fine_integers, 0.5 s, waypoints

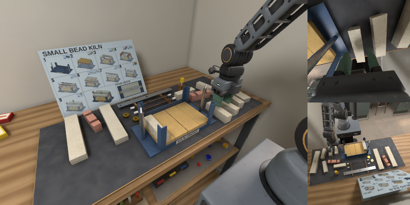R 368 -124 85, 0 0 -100, -10 -100 0, 42. Base. Camera 109 361 410, 70 -43 -57, -53 -85 -1
36775,-12438,8478,-31358,1563,4,4198,0,0,0

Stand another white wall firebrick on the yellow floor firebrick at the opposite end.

36797,-12290,5402,-31390,1573,-14,4198,4,0,1
